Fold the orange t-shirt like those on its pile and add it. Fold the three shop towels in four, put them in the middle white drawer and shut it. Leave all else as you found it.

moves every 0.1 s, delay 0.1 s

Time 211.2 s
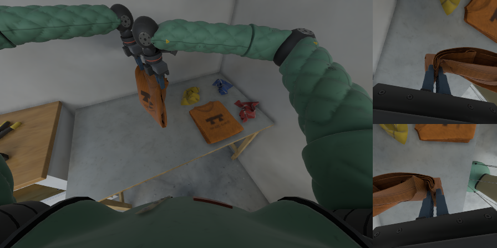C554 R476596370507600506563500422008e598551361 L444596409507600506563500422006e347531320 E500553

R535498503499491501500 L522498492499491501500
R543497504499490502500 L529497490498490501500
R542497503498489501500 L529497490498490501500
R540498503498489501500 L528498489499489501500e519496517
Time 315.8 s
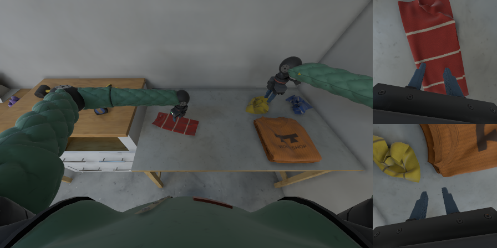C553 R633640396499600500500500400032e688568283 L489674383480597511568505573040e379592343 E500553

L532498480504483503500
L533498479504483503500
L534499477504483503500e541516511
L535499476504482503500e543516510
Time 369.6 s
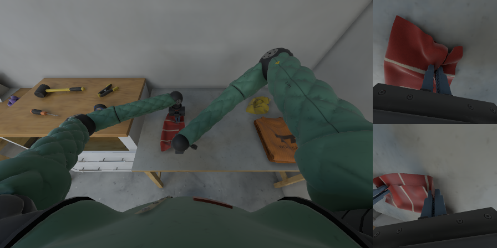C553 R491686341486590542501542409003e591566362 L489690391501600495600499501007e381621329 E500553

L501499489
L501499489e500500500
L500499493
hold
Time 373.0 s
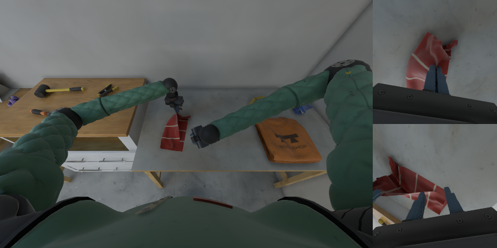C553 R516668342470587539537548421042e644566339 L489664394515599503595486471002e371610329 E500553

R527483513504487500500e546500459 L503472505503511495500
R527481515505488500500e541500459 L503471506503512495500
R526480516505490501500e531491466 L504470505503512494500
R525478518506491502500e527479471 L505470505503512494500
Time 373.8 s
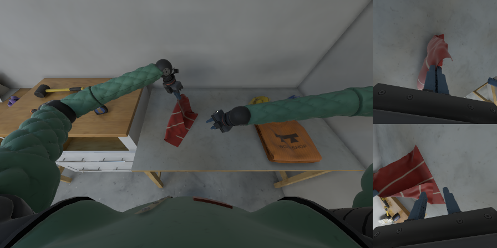C553 R540651357456581539559559445036e677558306 L494639400533594504575476438002e369602332 E500553

R524470526507492502500 L512468506503512494500
R525469528506492501500e510478481 L513467506503513494500e513491512
R523468528506491501500e508483484 L514467506503512495500e514490513
R523467529507491501500e508489484 L514466506503512494500e515492513
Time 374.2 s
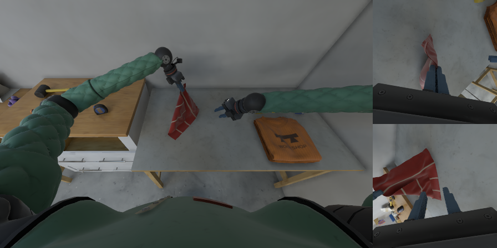C553 R551639369448576541564565459036e684550294 L499625403541591501560474424002e372598336 E500553

R524466531507491501500e507494486 L515466506503512494500
R522467529506492501500e503494492 L515467505503512495500
R512478517504495501500e500495499 L509479503502507497500
R503491505e497498505
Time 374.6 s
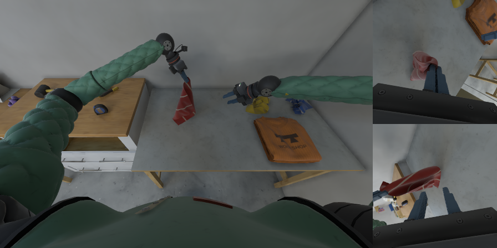C553 R562625382442571540567570474036e688546285 L506611406548588497543473414002e377594341 E500553

Re497498507
hold
hold
hold
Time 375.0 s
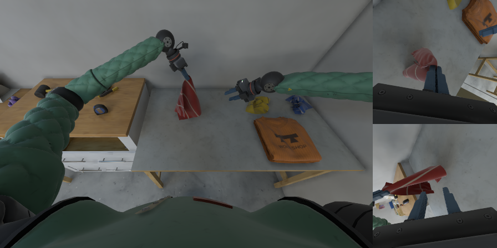C553 R563623384441570540567571476036e688545285 L507610406549587496541473413002e377593341 E500553

hold
R498499499
R496499498 L498498499
hold
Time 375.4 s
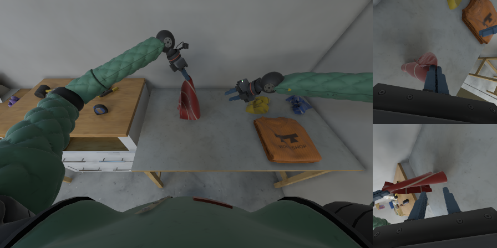C553 R563623384441570540567571476036e688545285 L507610406548587496541473413002e377593341 E500553

hold
hold
hold
hold
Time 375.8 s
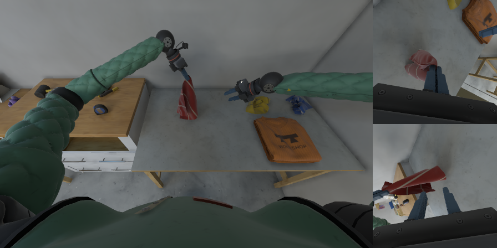C553 R562623384441570540567570476036e688545285 L507610406549587496541473413002e377593341 E500553

hold
hold
B497502503
B488508508
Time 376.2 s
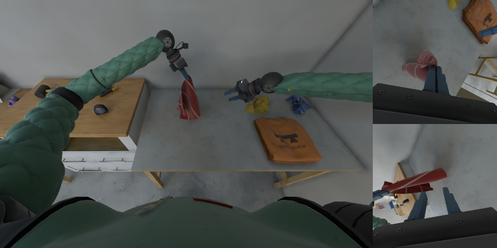C553 R562623384441570540567571476036e688545285 L507610406548587496541473413002e377593341 E500553

B477514513
B467520519
B458524526
L495497496501500499500 B451527530
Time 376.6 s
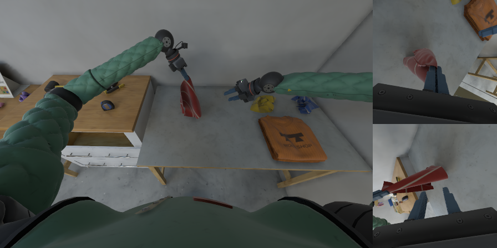C554 R561623382441570540567571476036e685544282 L505610404548588496541473413002e373593338 E500553

L499499499 B446530533
B447531532
B448532531
B453529527
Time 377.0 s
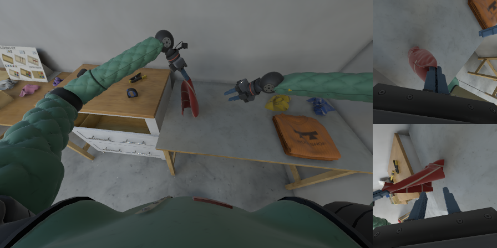C553 R562622383441570541567570476036e689545285 L507609406549587497541474413002e377593341 E500553

B460525524
B471519518
B481512512
hold
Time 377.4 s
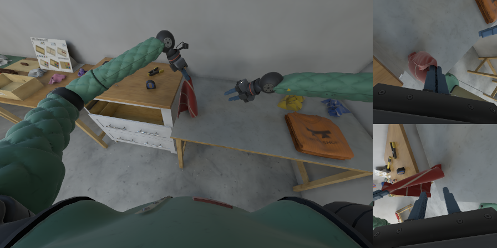C553 R563623385441570541567570476036e689545287 L507610408549587497541474413002e379594343 E500553

hold
hold
hold
hold
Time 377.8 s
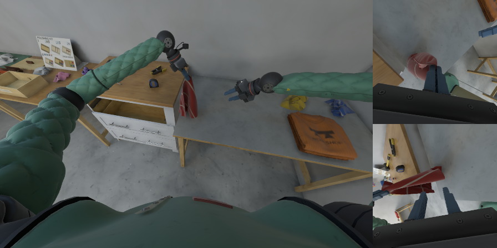C553 R562624385441570540567570476036e687545285 L507611407549587496541473413002e378594341 E500553

hold
hold
hold
hold
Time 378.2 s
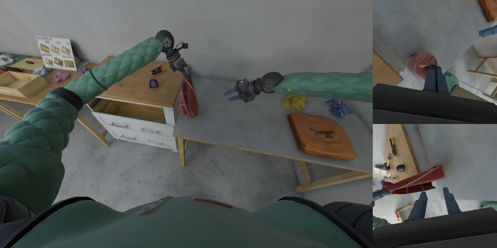C553 R562623384441570540567570476036e688545285 L507610406549587497541474413002e377593341 E500553

L500499500
R499498498
hold
hold
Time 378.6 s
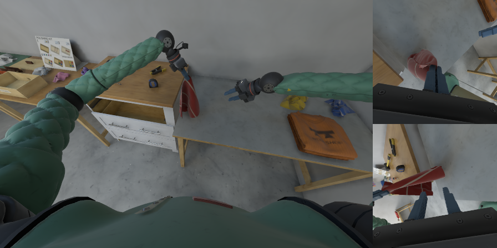C553 R562623384441570540567571476036e688545285 L507610406549587497541474413002e377593341 E500553

hold
hold
L499499499
hold
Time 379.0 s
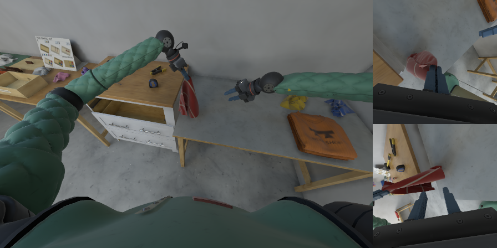C553 R562623384441570540567570476036e688545285 L507610406549587497541474413002e377593341 E500553

hold
hold
hold
hold
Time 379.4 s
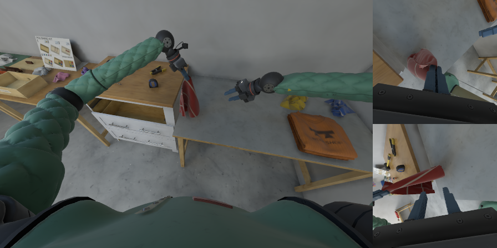C553 R562623384441570540567571476036e688545285 L507610406549587497541474413002e377593341 E500553

hold
hold
hold
hold
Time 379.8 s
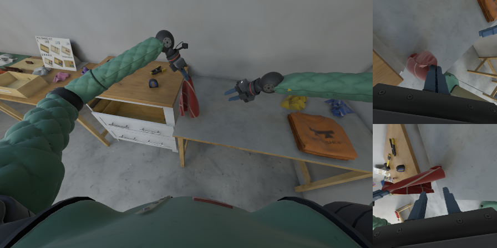C553 R562623384441570540567570476036e688545285 L507610406549587497541474413002e377593341 E500553

hold
hold
hold
hold
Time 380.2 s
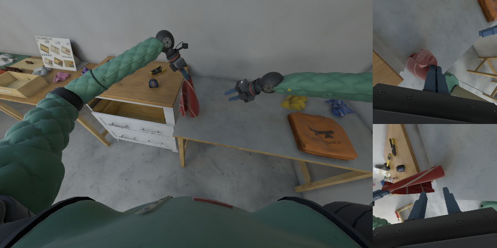C553 R562623384441570540567570476036e688545285 L507610406549587497541474413002e377593341 E500553

hold
hold
hold
hold
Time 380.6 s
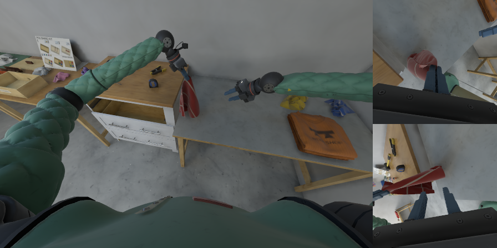C553 R562623384441570540567570476036e688545285 L507610406549587497541474413002e377593341 E500553

hold
hold
hold
hold
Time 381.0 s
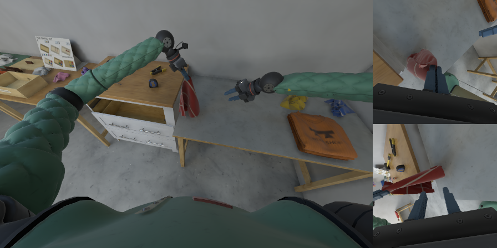C553 R562623384441570540567570476036e688545285 L507610406549587497541474413002e377593341 E500553

hold
hold
hold
hold
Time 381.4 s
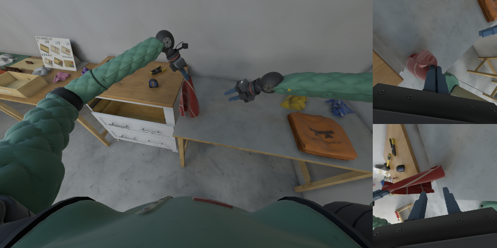C553 R562623384441570540567570476036e688545285 L507610406549587497541474413002e377593341 E500553

hold
hold
hold
hold
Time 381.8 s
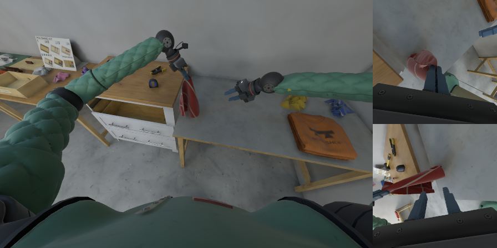C553 R562623384441570540567570476036e688545285 L507610406549587497541474413002e377593341 E500553

hold
hold
hold
B501502493
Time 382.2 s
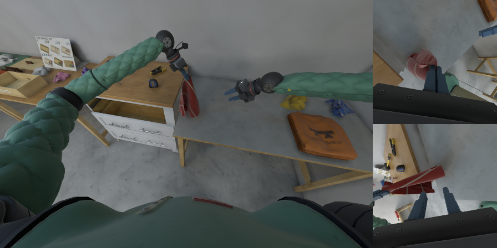C553 R562623384441570540567570476036e688545285 L507610406549587497541474413002e377593341 E500553

B504507478
B507512461
B509516448
B510516445
